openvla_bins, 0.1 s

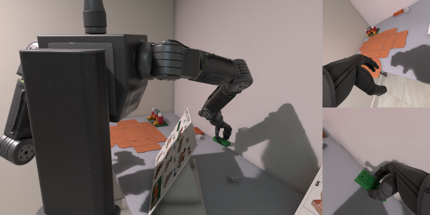R 306 161 1243, 1 96 28, 89 -13 44, 27, tips 12 19 104, 19 58 105, 5 58 105, -8 34 51, -17 33 46. L -298 129 1159, 0 96 27, -28 26 -92, 49, tips 13 -8 104, 20 -70 106, 5 -70 105, -8 -34 55, -18 -33 50. Base. Camera 570, 0 -96 -27

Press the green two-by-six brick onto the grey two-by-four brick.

128 117 129 126 133 130 38 128 128 128 128 128 128 128 128 128 128 128 126 128 128 127 128 128 128 128 128 128 155 128 128 128 128 128 128 128 128 128 128 128 128 128 128 128 128 128 128
